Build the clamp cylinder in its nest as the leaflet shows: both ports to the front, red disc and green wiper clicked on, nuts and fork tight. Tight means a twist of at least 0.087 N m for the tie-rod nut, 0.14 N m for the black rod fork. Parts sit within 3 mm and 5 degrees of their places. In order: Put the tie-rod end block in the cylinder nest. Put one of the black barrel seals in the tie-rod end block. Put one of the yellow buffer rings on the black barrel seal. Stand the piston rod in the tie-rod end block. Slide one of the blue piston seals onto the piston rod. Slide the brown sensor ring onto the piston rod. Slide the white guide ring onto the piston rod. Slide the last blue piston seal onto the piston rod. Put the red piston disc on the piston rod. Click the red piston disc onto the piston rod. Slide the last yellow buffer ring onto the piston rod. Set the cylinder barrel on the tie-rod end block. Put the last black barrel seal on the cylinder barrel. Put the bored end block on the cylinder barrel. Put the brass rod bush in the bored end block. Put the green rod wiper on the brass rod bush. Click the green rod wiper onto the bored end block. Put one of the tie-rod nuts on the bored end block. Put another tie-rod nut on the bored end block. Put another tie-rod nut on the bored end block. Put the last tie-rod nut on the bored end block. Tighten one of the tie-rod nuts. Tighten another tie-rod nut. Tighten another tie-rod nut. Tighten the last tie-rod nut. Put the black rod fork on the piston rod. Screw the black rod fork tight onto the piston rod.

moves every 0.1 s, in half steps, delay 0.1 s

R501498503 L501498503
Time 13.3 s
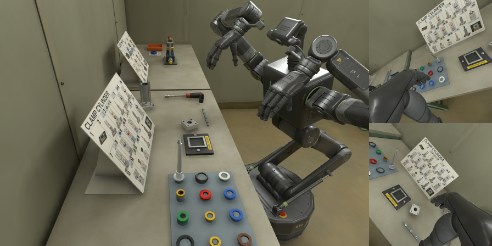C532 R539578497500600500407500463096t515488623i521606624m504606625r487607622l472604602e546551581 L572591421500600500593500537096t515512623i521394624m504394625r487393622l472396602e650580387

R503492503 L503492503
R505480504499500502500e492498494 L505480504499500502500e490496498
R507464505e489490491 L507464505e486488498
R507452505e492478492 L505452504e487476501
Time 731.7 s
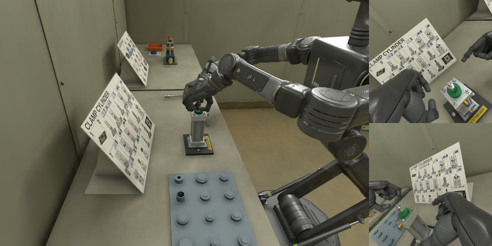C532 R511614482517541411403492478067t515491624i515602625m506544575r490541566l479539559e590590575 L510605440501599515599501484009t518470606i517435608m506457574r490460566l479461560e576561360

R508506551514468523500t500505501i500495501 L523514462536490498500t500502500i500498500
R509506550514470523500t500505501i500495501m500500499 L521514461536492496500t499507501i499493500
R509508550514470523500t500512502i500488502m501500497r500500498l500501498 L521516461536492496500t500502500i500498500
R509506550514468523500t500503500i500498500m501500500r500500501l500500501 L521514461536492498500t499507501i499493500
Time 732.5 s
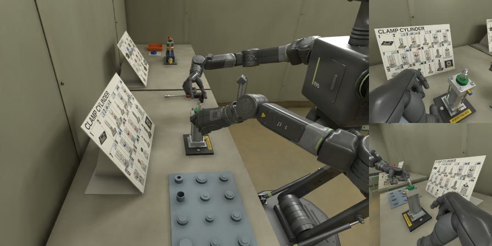C532 R515618504534566433428472436050t515502626i515591627m506544573r490541565l479539559e589592573 L518611427498579561600503499024t517480607i517426608m506457574r490460566l479461560e596576337

R511508550516468524500t500503499i500499499 L525518463538492499500t500502500i500498500
R511508550516468524500i500497500e480482491 L524516465536492498500t499507507i499493507
R511508550515468522500t500503500 L520514467534492497500t499505506i499495507
R511506550515470522500t500505500i500496500 L513510479522494499500
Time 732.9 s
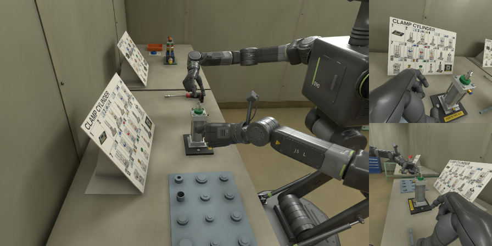C532 R517621515535578448449469419050t515502624i515591626m506544574r490541566l478539559e585590571 L523614420495561579600501506032t516486609i516420610m506457574r490460566l479461560e608581331

R512508549514468523500t500505500i500497500 Li500499502
R511508550514468523500i500497500 L503498499t500501501
R511508550517468522500t500504500i500496500
R511508550517470522500t500504500
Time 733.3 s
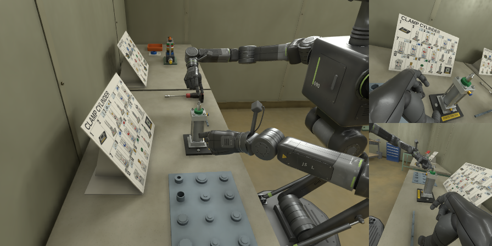C532 R519623526532587463473471408043t515507624i515587626m506544574r490541566l478539559e583587570 L524615418493553585600500508039t515490615i515416616m506457574r490460566l479461560e612582329

R514508549515470522500t500504500i500496500
R514508549515470522500t500504500i500496500
R514508549514468523500t500504500i500496500
R513508551516468524500i500496500
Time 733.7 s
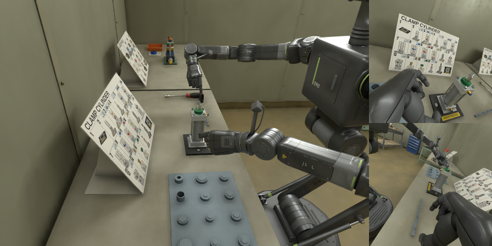C532 R520625537524595479497479402037t515511624i515583626m506544574r490541566l478539559e582585570 L524615418493553585600500508040t515491615i515416616m506457574r490460566l479461560e612582329

R516508550515470522500t500503500i500495500
R515508552515470522500t500503500i500495500
R514514549515470522500t500504500i500495500e514486517
R512532542513472521500t500504500i500494500 Le498496499
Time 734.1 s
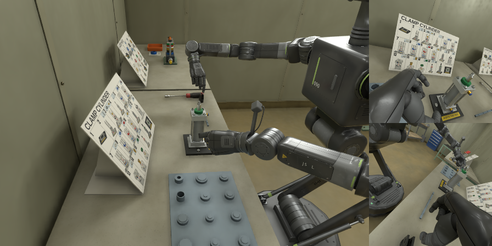C532 R522628548511599492521490403030t515515624i515577626m506544574r490541566l478539559e584583572 L524615418493553585600500508040t515491615i515416616m506457574r490460566l479461560e612582329

R511548535511478515500t500504500
R507536520507488509500t500504500
R504514506t500502500i500497500
Rt501508499i501491498m500500499r500500499l501500499
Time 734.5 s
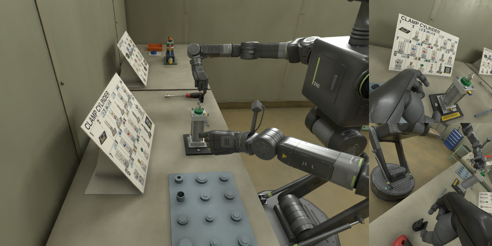C532 R523636556500600500537500407023t515520624i515571626m506544574r490541566l478539559e586583574 L524615418493553585600500508040t515491615i515416616m506457574r490460566l479461560e612582329

Rt500501500i500499500m500500501r500500501l501500500
Rt500501500i500502500
R501496498500508500500i499505501m500500501l500500501
R501492498500522500500
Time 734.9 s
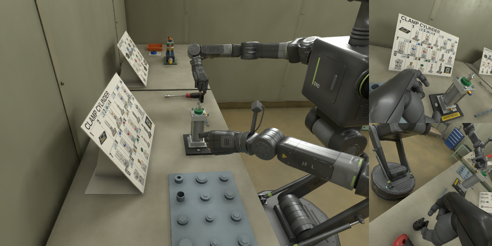C532 R524636556500600500537501407018t515523624i516569625m506544574r490541566l479539559e587583575 L524615418493553585600500508040t515491615i515416616m506457574r490460566l479461560e612582329

R502488501500532500500
R502486501500536500500
R503488499500538500500
R503490499500538500500
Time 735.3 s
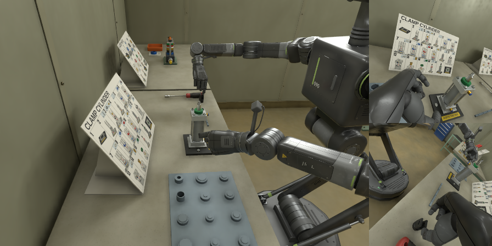C532 R523634556500600501518501402020t515523624i515571626m507544575r490541566l479539560e591582578 L524615418493553585600500508040t515491615i515416616m506457574r490460566l479461560e612582329

R502492501499538502500
R503492499497538501500
R503492499499538502500
R503494499500538500500
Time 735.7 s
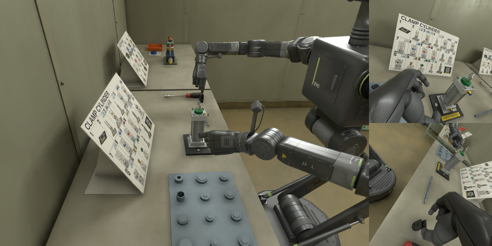C532 R523633556500600500492500400020t515523624i515571626m507544575r490541566l479539560e598581583 L524615418493553585600500508040t515491615i515416616m506457574r490460566l479461560e612582329

R502494501500538500500
R502496501500538500500
R501496498500538500500
R501500498500538500500
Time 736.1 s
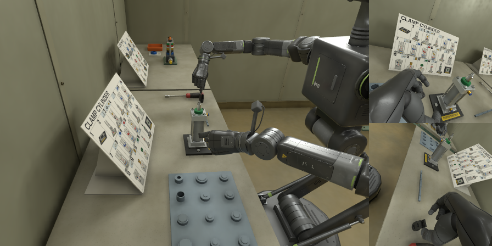C532 R523632556500600500466500406020t515523624i515571626m507544575r490541566l479539560e604579587 L524615418493553585600500508040t515491615i515416616m506457574r490460566l479461560e612582329

R501500498499538502500
R503500499499538502500
R503500499500536500500
R502502501500536500500
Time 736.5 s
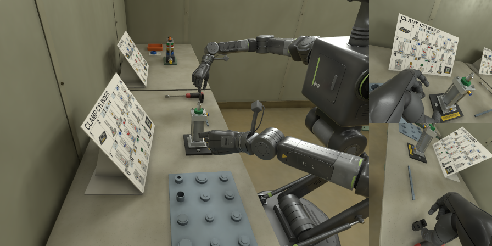C532 R523633556500600500442500419020t515523624i515571626m507544575r490541566l479539560e610577589 L524615418493553585600500508040t515491615i515416616m506457574r490460566l479461560e612582329

R501504498500538500500
R503504499500538500500
R501504498500538500500
R502506501502538501500
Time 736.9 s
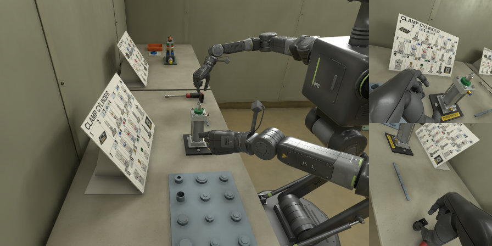C532 R523634556501600500423501437020t515523624i515571626m507544575r490541566l479539560e614574591 L524615418493553585600500508040t515491615i515416616m506457574r490460566l479461560e612582329

R503508499502538501500
R503506499500538500500
R501504498500530500500
hold
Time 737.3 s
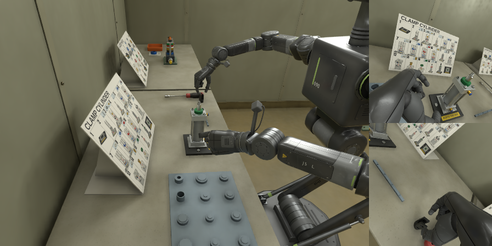C532 R524636556501600500409501459020t515523624i515571626m507544575r490541566l479539560e617573592 L524615418493553585600500508040t515491615i515416616m506457574r490460566l479461560e612582329

hold
hold
R500518500499500502500
R498536499
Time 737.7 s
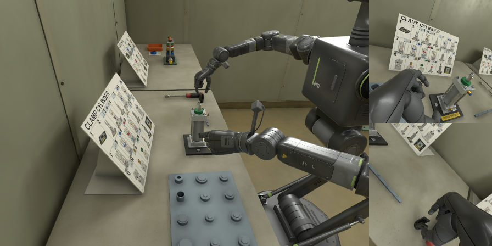C532 R524636556501600500406501465020t515523624i515571626m507544575r490541566l479539560e617573592 L524615418493553585600500508040t515491615i515416616m506457574r490460566l479461560e612582329

R500542500
R500530500500498500500
R500514500
hold
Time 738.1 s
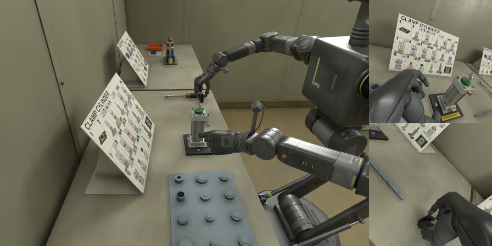C532 R523643556500600500406500465020t515523624i515571626m507544575r490541566l479539560e616575591 L524615418493553585600500508040t515491615i515416616m506457574r490460566l479461560e612582329

R501498498
Rt500503500i500496500
Rt500506500i500494500
Ri500494500
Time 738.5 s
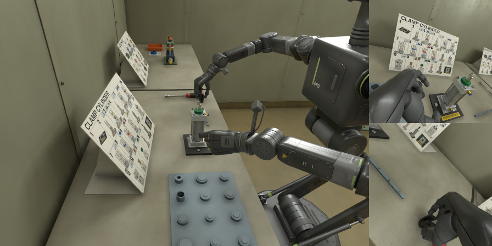C532 R523644556500600500406500465018t515524624i515569626m507544575r490541566l479539560e616575591 L524615418493553585600500508040t515491615i515416616m506457574r490460566l479461560e612582329

Rt500505500i500493500
Rt500504500i501493500
Rt500504500i501493500
Rt499500500i501496500
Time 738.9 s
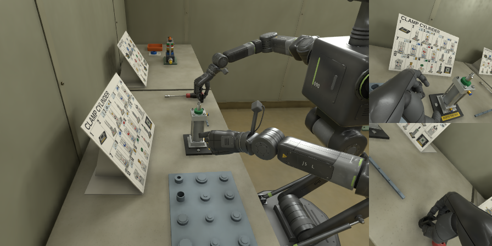C532 R523644556500600500406500465009t515529625i516562626m507544575r490541566l479539560e616575591 L524615418493553585600500508040t515491615i515416616m506457574r490460566l479461560e612582329

Rt500504499i501494498m500500499r500500499l500500499
Rt500509497i501490496m500500497r500500497l500500497
Rt501513496i501488495
R503496499m500500497r500500497l501500497
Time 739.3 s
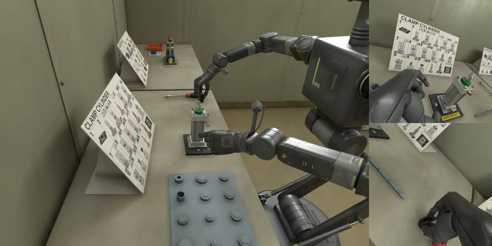C532 R523644556500600500406500465008t515529624i516560626m507544573r490541565l479539558e616575591 L524615418493553585600500508040t515491615i515416616m506457574r490460566l479461560e612582329

R503484499t502513497m500500497r500500497l501501498
R500468500m500500497l501501498
R500450500m500500497r500500497l500500498
R501442498t501512497m500500497r500500497l500500498
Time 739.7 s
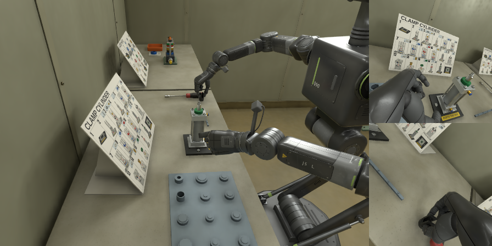C532 R523640556500600500406500465007t515530624i516560625m507544569r490541562l479540555e616574591 L524615418493553585600500508040t515491615i515416616m506457574r490460566l479461560e612582329

R503458499
Rm500500497r500501497l500501498
R501496498
Rm500500497l500501498
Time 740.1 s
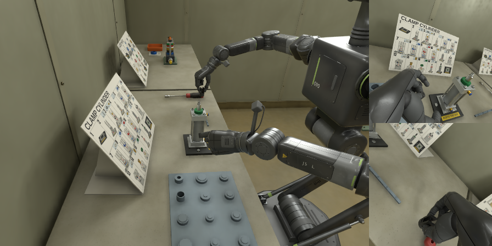C532 R523634556500600500406500465007t515530624i516560625m507544566r491541558l479540553e618572592 L524615418493553585600500508040t515491615i515416616m506457574r490460566l479461560e612582329

Rm500500497r499501498
Lt500501501i500499501
Lt500505504i499494505
Lt502512508i499486508
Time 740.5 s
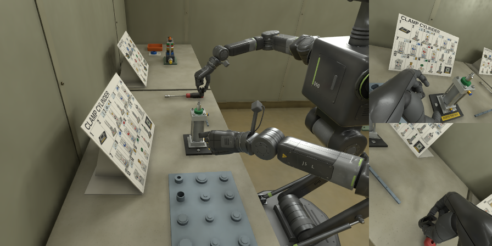C532 R523634556500600500406500465007t515530624i516560625m507544563r490542556l478541551e617572592 L524615418493553585600500508041t515491616i515415617m506457574r490460566l479461560e612582329

Lt501517507i500484506
Lt500516504i501487503
Li501493500
hold
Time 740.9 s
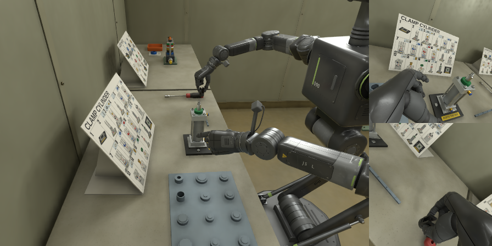C532 R523634556500600500406500465007t515530624i516560625m507544563r490542556l478541551e617572592 L524615418493553585600500508069t516510624i515396624m506457574r490460566l479461560e612582329

hold
hold
R497478462500490500500e488502497 L485484530506500501500t499491501i500505501
R492460423500478500500e469506491 L470468565511500500500t499488501i500510501
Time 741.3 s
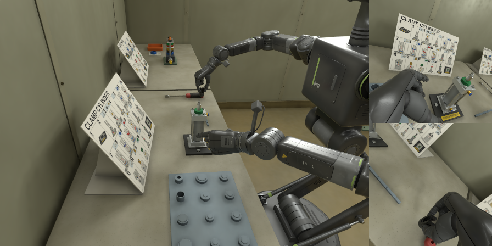C532 R523634556500600500407500464007t515530624i516560625m507544563r490542556l478541551e617572592 L524615418493553585600500509071t516512623i515395624m506457574r490460566l479461560e612582329

R489448399500472500500 L459460585513500499500t500485501i500511501
R488452401501472498500 L461462581513498501500t500488500i500513500
R490452402500472500500 L466468579511498500500t500488500i500513500
R490450400500470500500 L475476574508498501500t500487500i500513500
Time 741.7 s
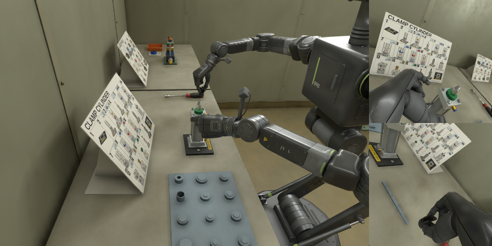C532 R521625537501600500415501447007t515530624i516560625m507544563r490542556l478541551e610575589 L516607435493545589600499509047t515495624i515410625m506457574r490460566l479461560e601586337

R491450403500472500500 L485488561506500501500t500487500i500513500
R490448400500472500500 L494498550t500489500i500512500
R490448400500472500500 L498504545t500498500i500504500
R490450400500472500500e428500454 L500506541t501489498i501512498m500500497r500500498l500500498e480520531
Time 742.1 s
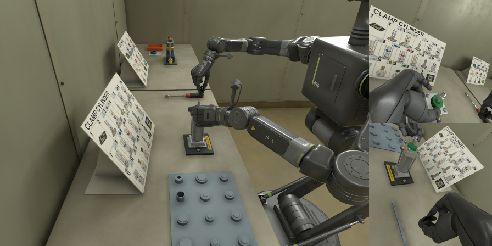C532 R519615517501600500427501431007t515530624i516560625m507544563r490542556l478541551e597578583 L513605448493542590600499508025t515481624i515426625m506457574r490460566l479461560e593592346

R491452405500472500500e428494450 L501502524t500499500i500503500m499500500r501500500l500501500e486510518
R491450403500472500500e428492443 Li500501500r500500501e495502507
R490450400502472501500e429490437 L503496499t500490498i501510498m500500499r500500499l501500500
R490450400502472501500 Lt500501500i500499500m500500501r499500500l500499500
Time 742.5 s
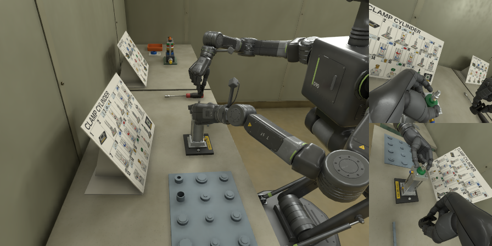C532 R516606497501600501442501418007t515530624i516560625m507544563r490542556l478541551e582578573 L512606452493542590600499509020t515478624i515429625m506457574r490460566l479462559e590595350

R490450400500472500500 Lt500492499i500507499m500500499r500500499l500499499
R491450405500472500500 Lt500506501i499493501m500500502r500500501l500500501
R491450405500472500500 Li499496501
R491452403500472500500
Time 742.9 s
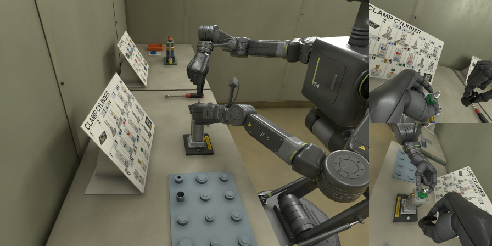C532 R514596477501600502460502408007t515530624i516560625m507544563r490542556l478541551e569575558 L512606452493542590600499509015t515474624i516432624m506457574r490460566l479461559e590595350

R492450401500472500500
R492456407500474500500
R494482428499480502500
R497510455499486502500
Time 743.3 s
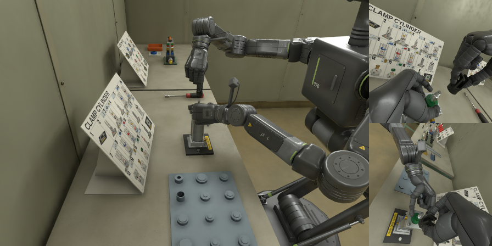C532 R512588458501600502478502402007t515530624i516560625m507544563r490542556l478541551e559569539 L512606452493542591600499509020t515478624i515429625m506457575r490460566l479461560e590595350

R500518480
hold
hold
Rt502513496i502489497m500501500r500501499l500501500
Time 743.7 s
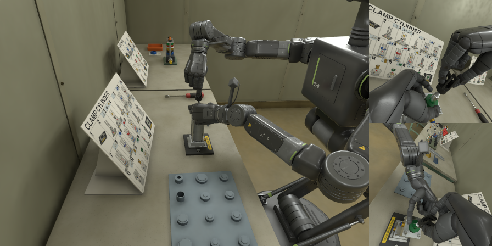C532 R512590454501600502482502402007t515530624i516560625m507544563r490542556l478541551e558570533 L512606452493542591600499509020t515478624i515429625m506457575r490460566l479461560e590595350

L502498501
hold
hold
R503498503t501511497i502487496 L501498503
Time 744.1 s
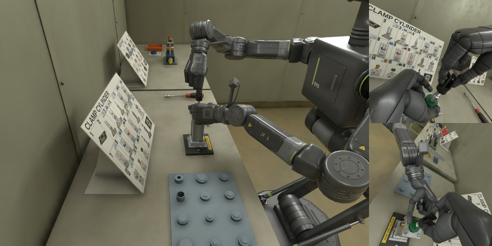C532 R512590454500600502482502402007t516531624i516561626m507545563r490543556l478542551e558570533 L512606452493542591600499509020t515478624i515429625m506457575r490460566l479461560e590595350

hold
R503498503 L503498503
hold
hold
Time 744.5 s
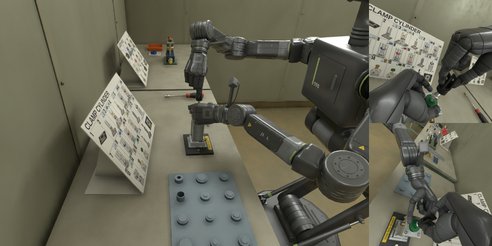C532 R512590454500600502482502402007t516531624i516561626m507545563r490543556l478542551e558570534 L512606452493542591600499508020t515478624i515429625m506457575r490460566l479461560e590595350

L502498501
hold
L502498505499500502500
L504496506t500495500i500505500
hold
Li500505500
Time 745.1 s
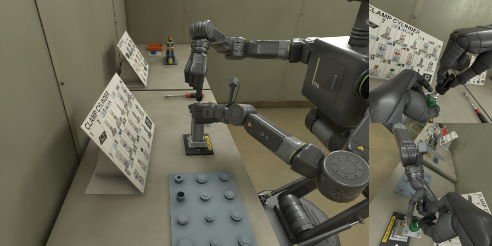C532 R512590454500600502482502402007t516531624i516561626m507545563r490543556l478542551e558570534 L512606453492542590600500508017t515476624i515431625m506457575r490460566l479461560e590595351

Lt500496500i500505500
Lt500497500i500505500
Lt499497500i500505500
Lt499496500i500505500
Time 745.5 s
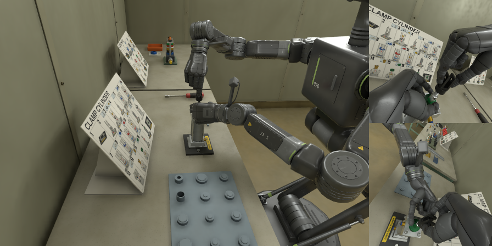C532 R512590454500600502482502402007t516531624i516561626m507545563r490543556l478542551e558570534 L512606453492542590600500508010t515471624i515437626m506457575r490460566l479461560e590595351

Lt500496500i501505500
L502498501t500496500i501506500
Lt500496500i500501499
Lt501494498i501508497m500500499
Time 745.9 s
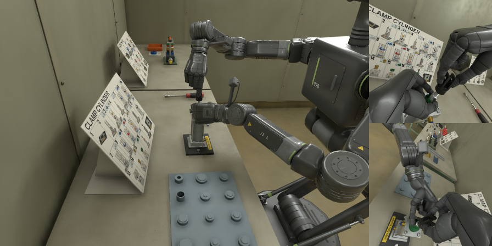C532 R512590454500600502482502402007t516531624i516561626m507545563r490543556l478542551e558570534 L512606453492542590600500509005t515468624i516440626m506457575r490460566l479461560e590595351

Lt502481493i503521491m500500497r500500497l500500498
Lt504469486i507533484l501500497
Lt504467484i507535481m500500497r500500497
Lt504467484m500500497r500500497l501499497
Lm500500497r500500497
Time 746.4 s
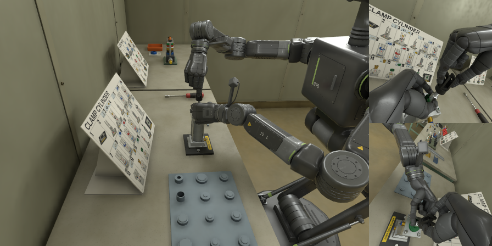C532 R512590454500600502482502402007t516531624i516561626m507545563r490543556l478542551e558570534 L512606453492542590600500508002t515466624i516442625m506457572r490460563l479461557e590595351

Lm500500497l500500498
Lm500500497r500500497l500500498
hold
Lm500500497r500499497l500499498
hold
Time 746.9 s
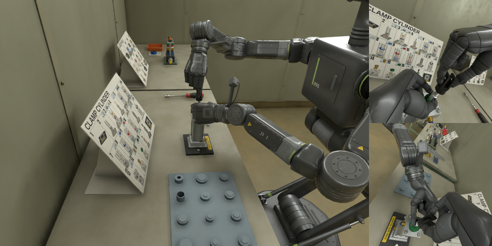C532 R512590454500600502482502402007t516531624i516561626m507545563r490543556l478542551e558570534 L512606453492542590600500508002t515466624i516442625m506456567r490460559l479460554e590595351

Lm500500497l500499498
Lm500500497r499499498
L503496499
hold
Lm500499499r500498499l500499499
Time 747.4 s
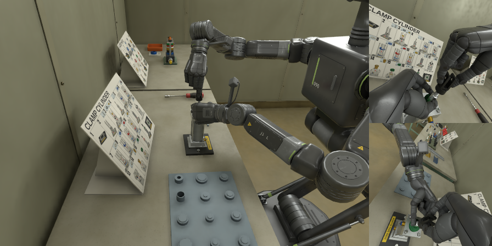C532 R512590454500600502482502402007t516531624i516561626m507545563r490543556l478542551e558570534 L512606453492542590600500509002t515466624i516442625m506456563r490459556l478459551e590595351

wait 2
R506498501497498503500
R507500499493498506500e504504515
R506500501 L504496502
hold
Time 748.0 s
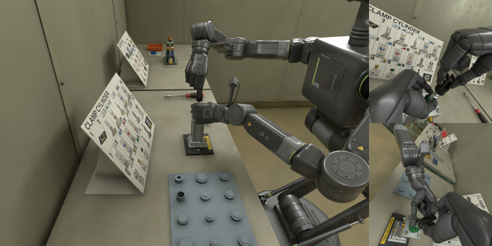C532 R512591454498600499483499401007t516531624i516561626m507545563r490543556l478542551e558571535 L512606453492542590600500508002t515466624i516442625m506455563r490457556l478458551e590595351

hold
R503498499
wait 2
R502500501
R502502501497500501500
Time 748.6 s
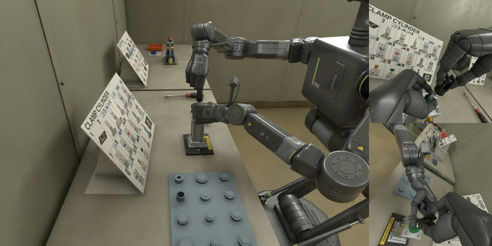C532 R512591454498600499483498401007t516531624i516561626m507545563r490543556l478542551e558571536 L512606453492542590600500509002t515465624i516442625m506455563r490457556l478458551e590595351

R502504501
R502506501
R503508499
R504506500
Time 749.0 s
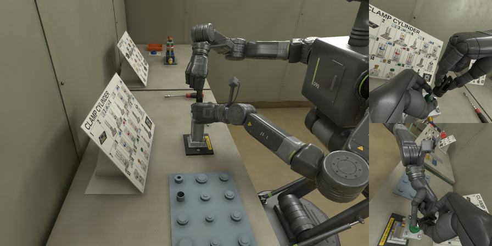C532 R512593454498600497483497402007t516531624i516561626m507545563r490543556l478542551e559572537 L512606453492542590600500509002t515465624i516442625m506455563r490457556l478458551e590595351

R504502502
R502500501
Lt506468484
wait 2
R502500501498542499500
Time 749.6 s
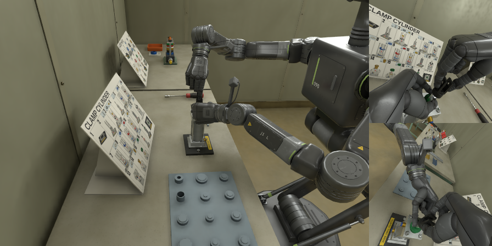C532 R512593454498600497483497402007t516531624i516561626m507545563r490543556l478542551e559573537 L512606453492542590600500509002t515465624i516441625m506455563r490457556l478458551e590595351

R502500501499582497500e510502528
R504500502497604497500e506508516
R504500502496608498500
R502500501496614498500t503511497i501487496
